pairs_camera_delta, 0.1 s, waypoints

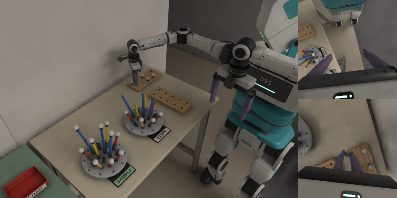R -84 -105 1506, 3 76 65, -28 -62 73, 23. L 307 35 928, 0 76 65, 66 49 -57, 128. Base. Camera 988, 0 -76 -65

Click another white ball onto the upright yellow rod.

R: position x=-18 y=+37 z=-110 rotation rx=-0.6 ry=-2.0 rz=-6.4 grip=-23 | L: position x=+0 y=+0 z=+0 | base forward=+0 left=+0 turn_left=+0.0
